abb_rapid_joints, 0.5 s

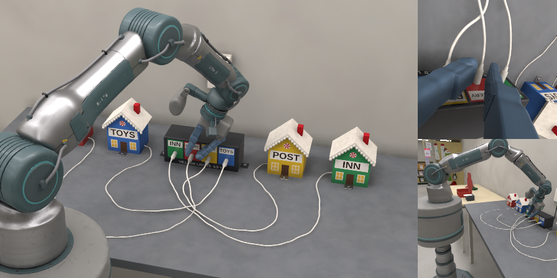R joints 16 63 70 27 61 -39, 677 -89 71, -5 42 -91, -10 90 42, 15. Torso joints 296. Base. Camera -859 -704 1080, 81 30 -51, 35 -94 1
MoveAbsJ [16.4,62.8,69.6,26.6,60.6,-38.9], vmax, fine, tool0;
g_MoveTo 15.3;
Set_torso [295.7];
Set_base [0.0,0.0,0.0];

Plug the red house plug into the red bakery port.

MoveAbsJ [17.3,59.9,73.6,26.9,58.9,-40.2], vmax, fine, tool0;
g_MoveTo 55.3;
